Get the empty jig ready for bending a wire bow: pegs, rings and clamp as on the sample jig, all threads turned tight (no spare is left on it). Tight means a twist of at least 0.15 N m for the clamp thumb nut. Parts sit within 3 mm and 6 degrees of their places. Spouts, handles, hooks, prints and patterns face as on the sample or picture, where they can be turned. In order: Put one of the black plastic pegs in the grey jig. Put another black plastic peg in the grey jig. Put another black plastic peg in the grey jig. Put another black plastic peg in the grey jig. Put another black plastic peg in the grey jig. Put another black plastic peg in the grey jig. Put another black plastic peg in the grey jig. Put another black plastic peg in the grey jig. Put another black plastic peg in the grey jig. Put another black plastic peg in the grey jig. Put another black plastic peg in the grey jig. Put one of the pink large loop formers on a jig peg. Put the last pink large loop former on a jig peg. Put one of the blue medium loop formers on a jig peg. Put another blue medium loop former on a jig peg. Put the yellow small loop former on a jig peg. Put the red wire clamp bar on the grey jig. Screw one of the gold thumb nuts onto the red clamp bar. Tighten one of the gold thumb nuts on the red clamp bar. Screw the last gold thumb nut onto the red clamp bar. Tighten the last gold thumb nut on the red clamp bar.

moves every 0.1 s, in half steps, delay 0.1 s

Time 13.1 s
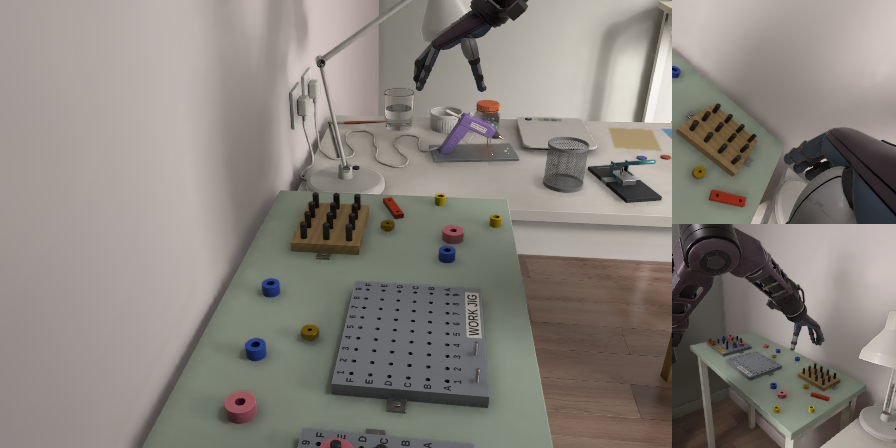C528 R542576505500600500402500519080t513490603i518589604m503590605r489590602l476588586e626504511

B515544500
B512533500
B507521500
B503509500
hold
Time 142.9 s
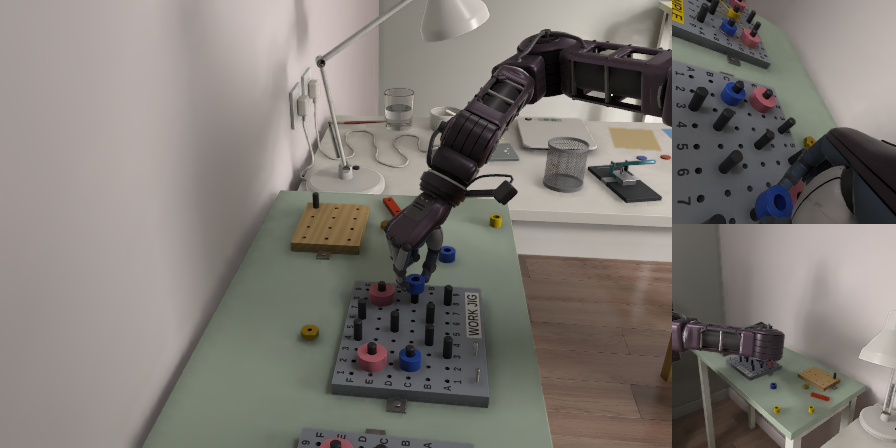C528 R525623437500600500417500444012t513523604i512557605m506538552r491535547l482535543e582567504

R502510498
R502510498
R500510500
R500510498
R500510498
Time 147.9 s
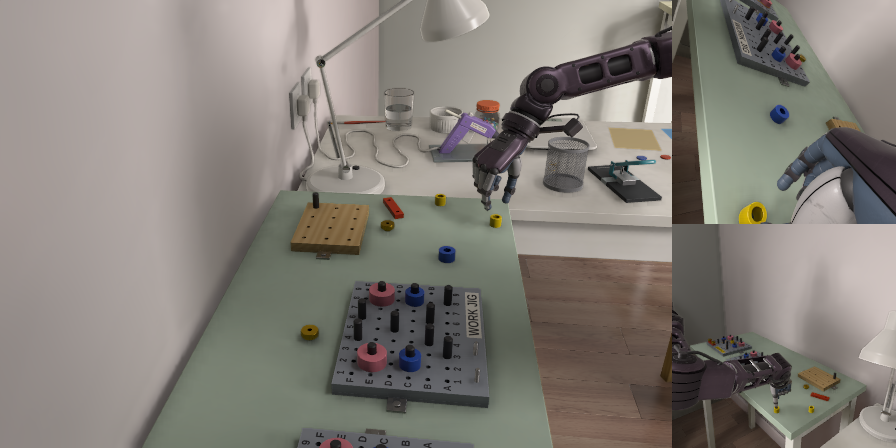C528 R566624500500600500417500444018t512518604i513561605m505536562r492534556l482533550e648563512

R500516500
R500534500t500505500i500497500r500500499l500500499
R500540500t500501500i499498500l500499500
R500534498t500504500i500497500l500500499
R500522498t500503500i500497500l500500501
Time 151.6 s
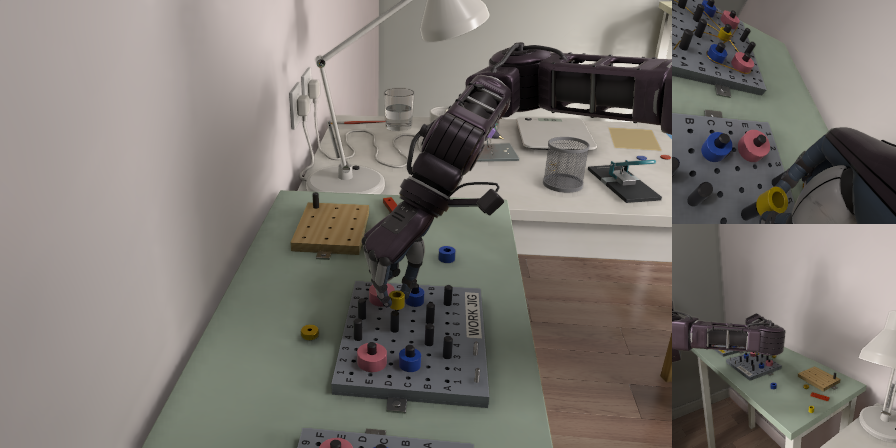C528 R517619422501600500417501444006t513527604i513553605m506538553r491536547l482535543e569569494

R501502496
R502500498
hold
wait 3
R504498500
hold
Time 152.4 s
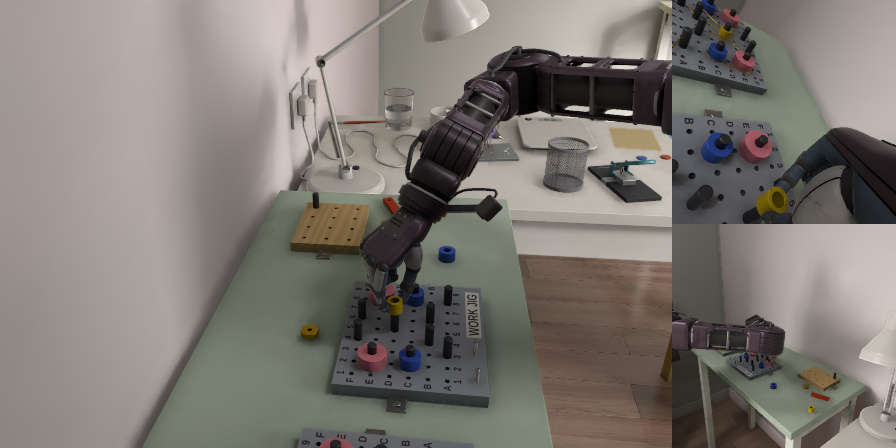C528 R516620421500600500417500444006t513527604i513553605m506538553r491536547l482535543e569570493

hold
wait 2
R502500500
R500502502
R500506500
R500508500
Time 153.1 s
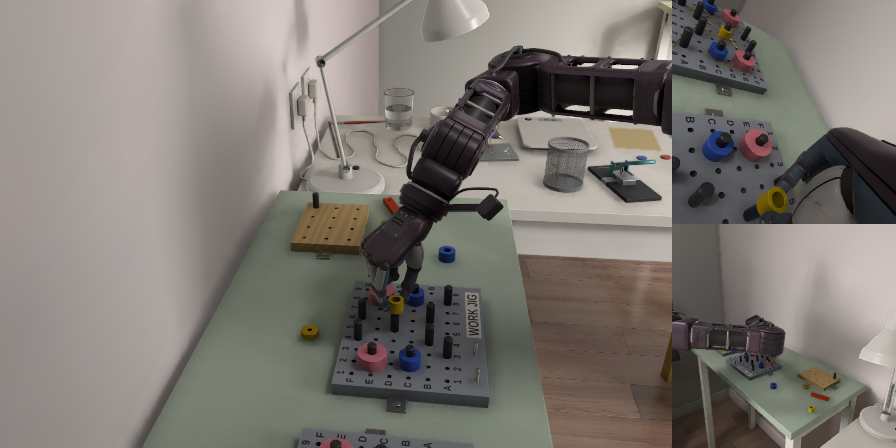C528 R516620422500600500417500444006t513527604i513553605m506538553r491536547l482535543e569571494

R502510498
R502510498
R502512498
R502510498
R502510498
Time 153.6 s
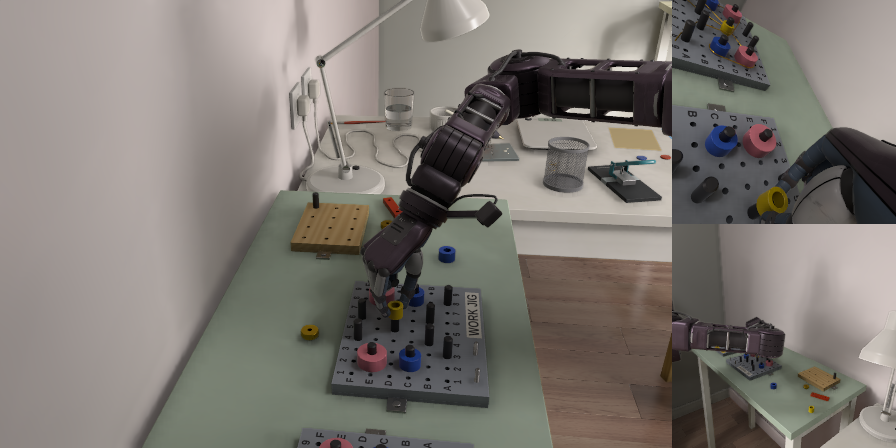C528 R517623422500600500417500444006t513527604i513553605m506538553r491536547l482535543e569572493

R500510498
R500510498
R502510498
R502510498
R502510498
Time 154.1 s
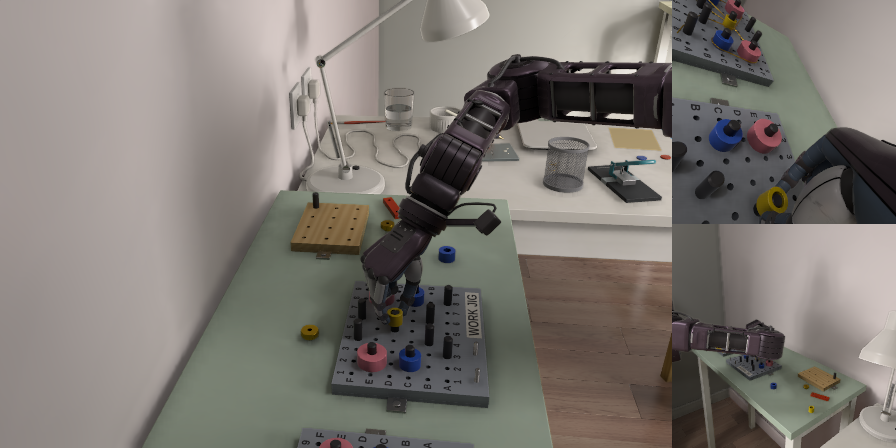C528 R517625422500600500417500444006t513527604i513553605m506538553r491536547l482535543e569574493

R500510498
R500510498t502508498i501492498
Rt500503499i500497499
R502502498t500499500i500501500
Rt499497500i500503500
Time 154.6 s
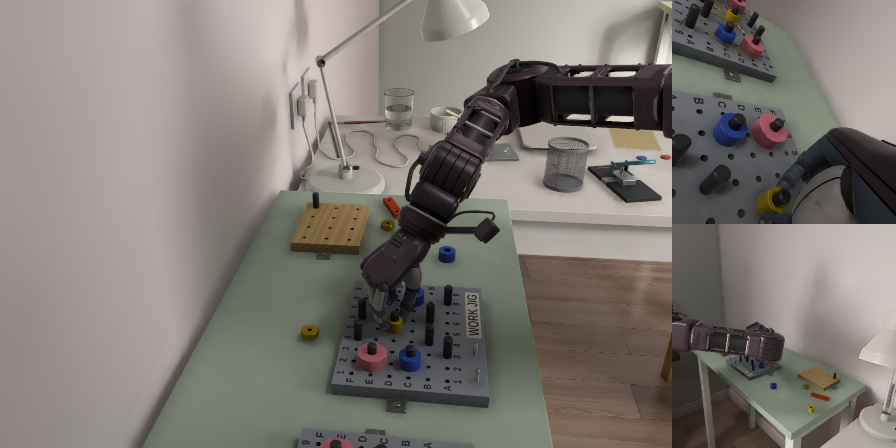C528 R516627422500600500417500444007t513526604i513554605m506538553r491536547l482535543e569575493

Rt500496500i501503500
Rt500497500i500503500
Rt500497500i500501500m500499503r500500501l500499502
Ri499501500m500499506r500499503l500499503
Rt500498500m500498506r501497504l501498503
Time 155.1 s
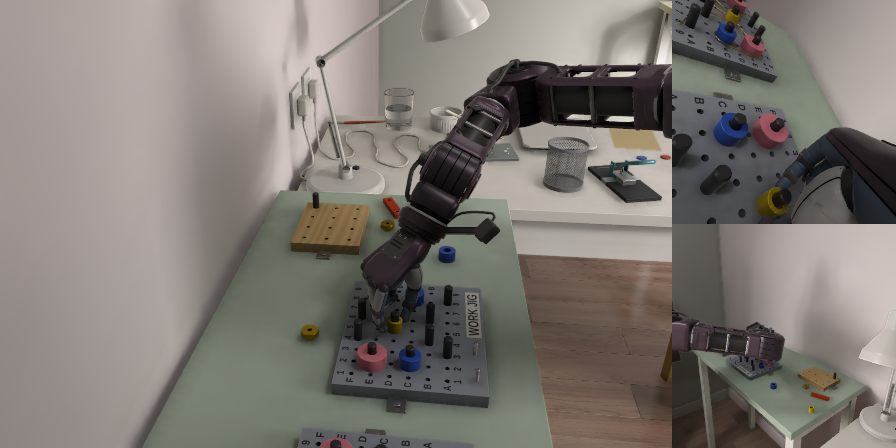C528 R516627422500600500417500444013t513522604i513558605m506538554r491536548l482534544e569575493

Rm500499506r500499505l501499504
Rl500500503
Rr500500503l500500503
Rr500500502
Rm499501501r500500502
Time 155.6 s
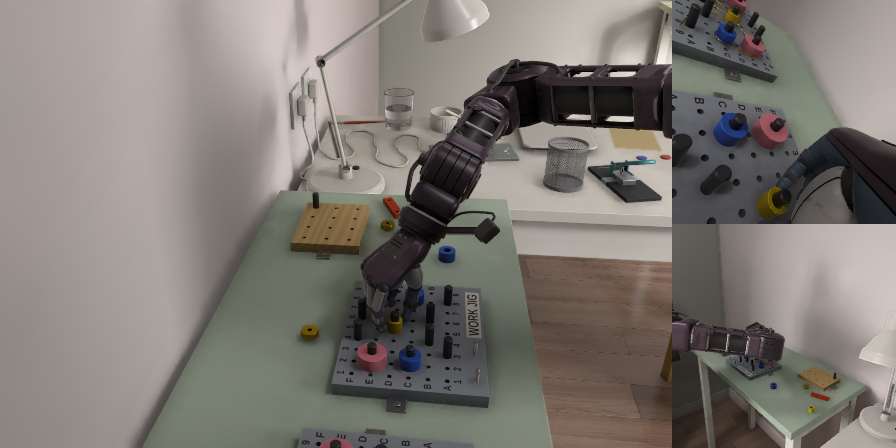C528 R516627422500600500417500444014t513520604i513558605m506536561r492534554l482533549e569575493

R502490498l500500501
R502472498r500500501
R502456504t500499500i500501500
R501446512500502500500e508464513
R505454538500506500500l501500500e523466525
R507470574500510500500e548476543
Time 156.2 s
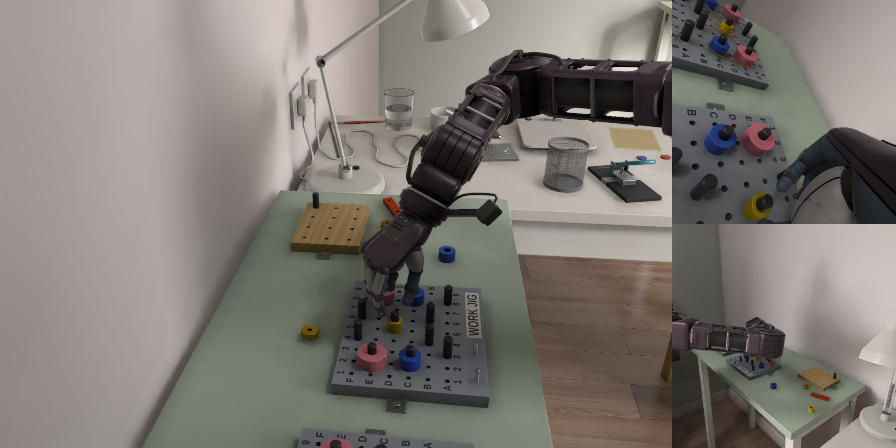C528 R517619424500600500416500445016t513520604i513559605m505537562r492534555l482533550e571569496

R508486602500510500500e569484556
R510494614500512500500
R508498616500512500500
R508500616500512500500
R508500616502512500500
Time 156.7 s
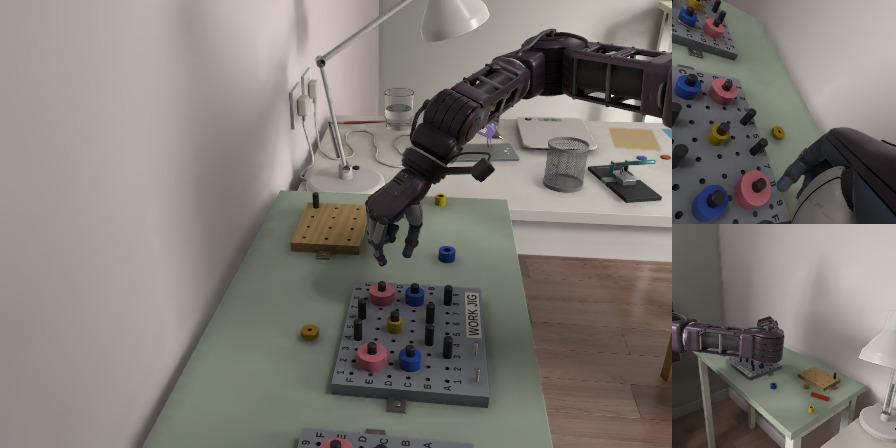C528 R518616450500600499411500454016t513520604i513559605m505537562r492534555l482533550e590567508

R510500616502512500500
R510498616500512500500
R510498618500512500500e561494519
R508498618502512500500e550490514
R508500616502512500500
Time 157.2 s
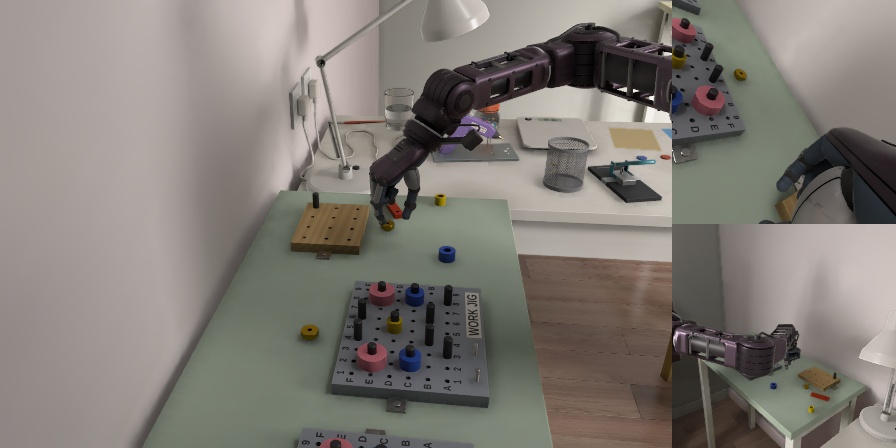C528 R521616480500600499407500463016t513520604i513559605m505537562r492534555l482533550e605565514

R508500616500512500500
R510500616500512500500
R510506612502512500500
R508518602502510500500
R505532576502510500500
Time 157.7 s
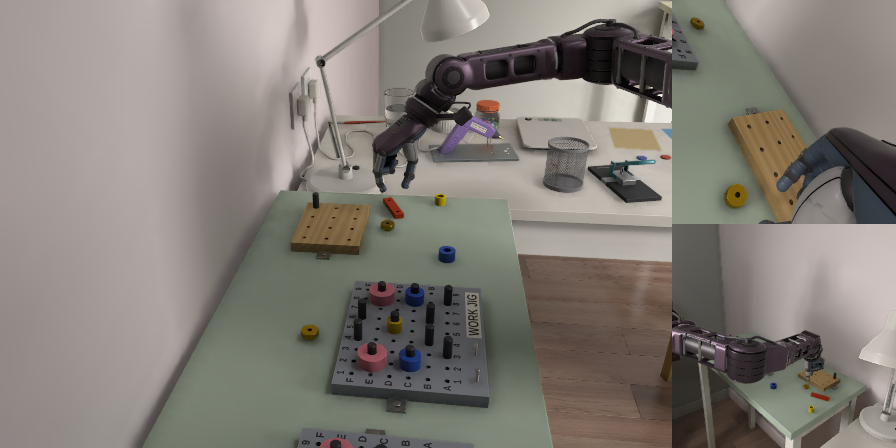C528 R523617506500600499404500472016t513520604i513559605m505537562r492534555l482533550e610566515

R503544542
R501540512502504500500
R500522500
hold
hold
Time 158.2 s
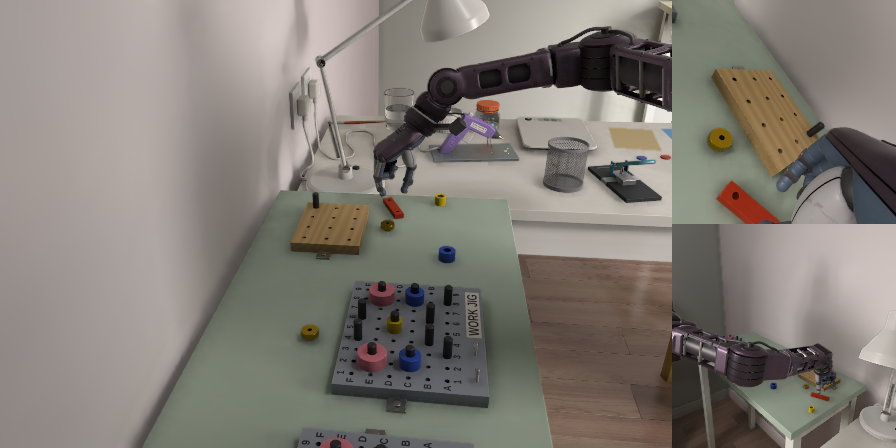C528 R523625517500600500403500476016t513520604i513559605m505537562r492534555l482533550e610568514

hold
hold
hold
R500498496
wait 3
R502514498t500502500i500498500
R502530498t501507499i501493499m500500499r500500499l500500499
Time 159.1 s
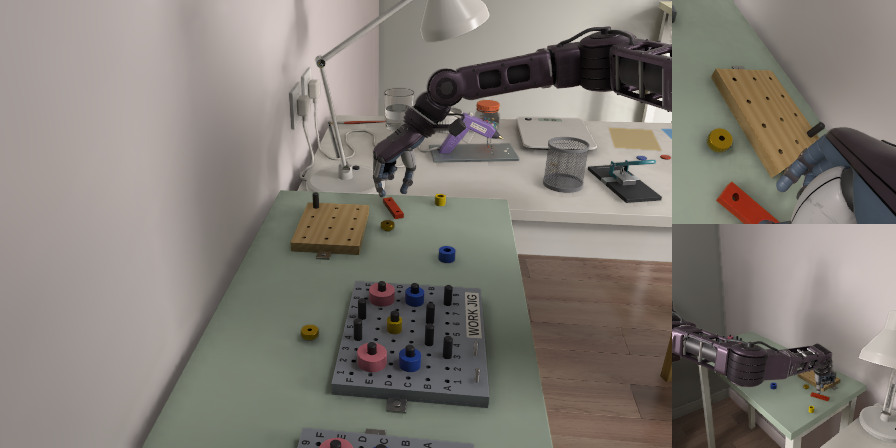C528 R523626517500600500403500476016t513520604i513559605m505537562r492534555l482533550e609569514

R502536498t500502500i500498500m501500500r500500501l500499500
R500530498t500507499i500493499m500500499r500500499l500500499
R502520498t499502501i499497501m500500501r500500501l500500501
hold
R502502498t500498500i500501500
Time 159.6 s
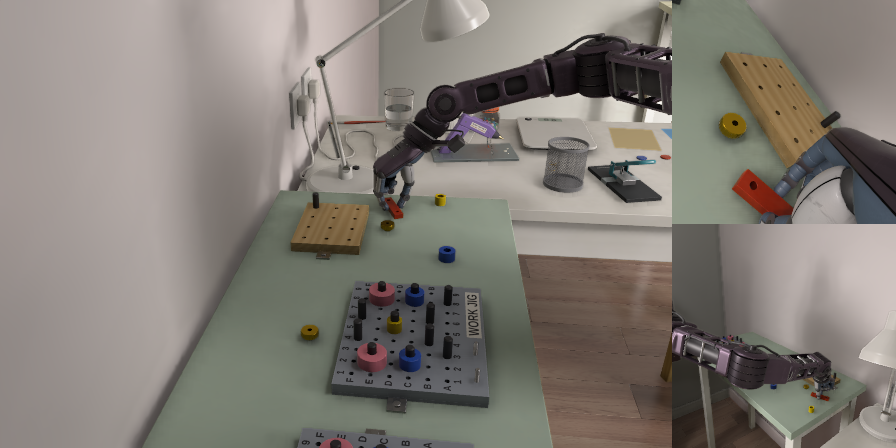C528 R523632517500600500403500476007t512525605i513553606m505537562r492534555l482533550e609571514

Rt501504498i501495498m500500499r500500499l500500499
Rt501510497i502490496m500500497r500500497l500500498
Rt501516496i502484495l501500498
Ri502486496m500500497l501500498
Rm500500497r500500498l501501498
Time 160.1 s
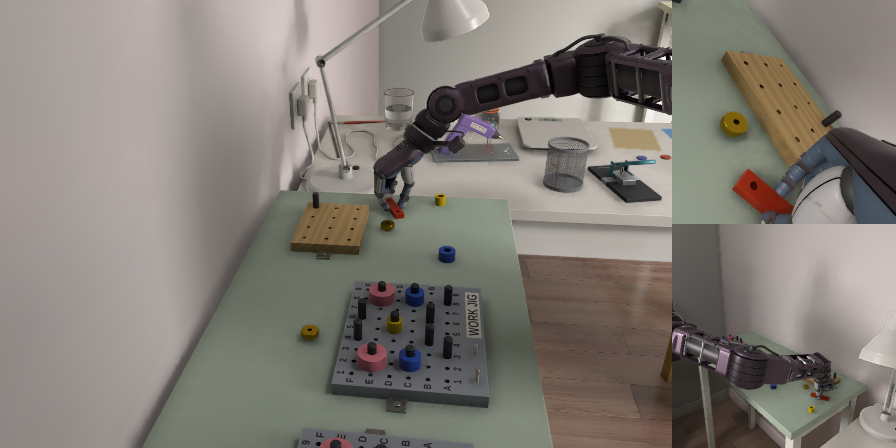C528 R523633517500600500403500476005t512527604i513551605m505537560r492534553l482533548e609571514

Rr500500498
R500490498m500500497r500500498l500500498
R500470498
R501446494t502514495i502486495m500500498r500500498l500500498e511476505
R502428486500504500500m500500498r500500498
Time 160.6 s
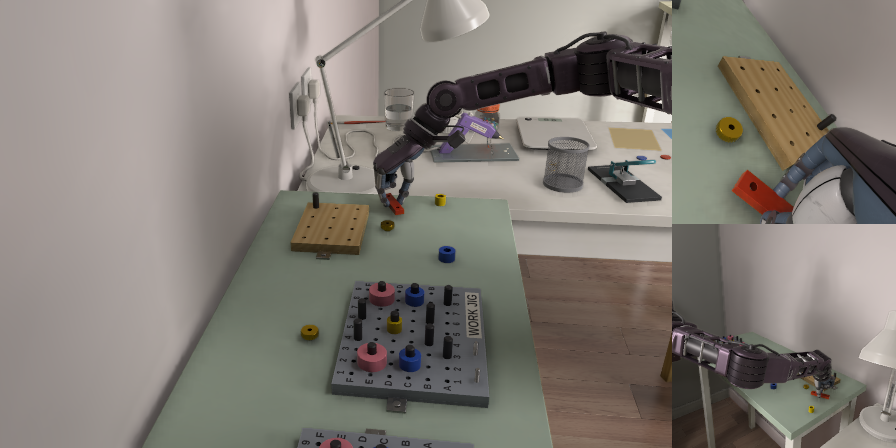C528 R523627517500600500403500476005t512527604i513551605m505537556r492534551l482533545e609569514

R506430463500506500500
R510450432500508500500m500500498r500501498l500501498
R514474404500510500500
R517490389500510500500
R516496383498510500500
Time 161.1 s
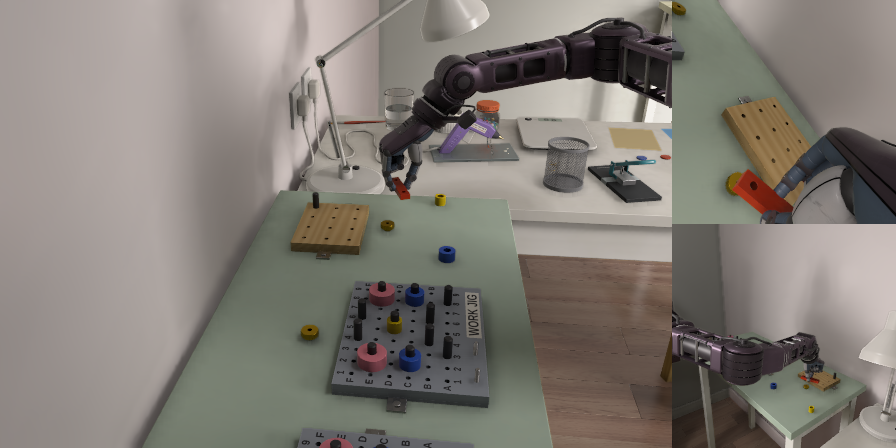C528 R526617503500600501402500483004t513527604i513551605m505537554r492535548l482534543e613565515

R516500383498510500500m500501499r500501499l500501500
R516500385498510500500
R516500385500510500500
R514498385500510500500
R514500385498512500500e438502485
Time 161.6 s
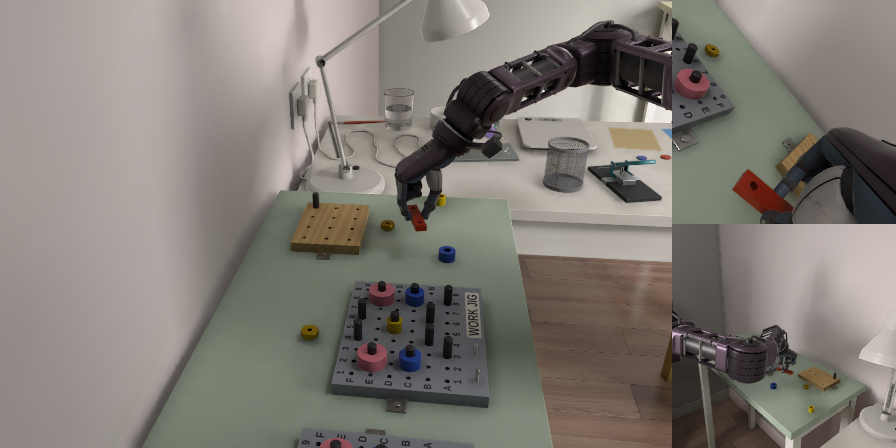C528 R530617471500600501400500492005t513527604i513551605m505538553r492535547l482535543e607567514

R516500383498512498500
R516498383498510498500
R516500383500510500500e402506460
R516500385500510500500e393486447
R516498383500510500500e380460428
